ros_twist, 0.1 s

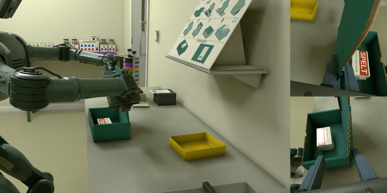R 497 -176 159, 7 82 -57, 99 0 12, 50. L 528 55 164, 5 -82 -57, -99 2 -11, 8. Base. Camera 306 -1155 464, 27 93 -26, 96 -27 2

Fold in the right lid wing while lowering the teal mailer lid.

right_twist: {linear: {x: -0.084, y: 0.053, z: -0.025}, angular: {x: -0.07, y: -0.26, z: 0.06}}
right_gripper: {position: 0.050}
left_twist: {linear: {x: -0.023, y: -0.004, z: -0.007}, angular: {x: 0.03, y: -0.26, z: 0.00}}
left_gripper: {position: 0.000}
cmd_vel: {linear: {x: 0.000, y: 0.000}, angular: {z: 0.00}}
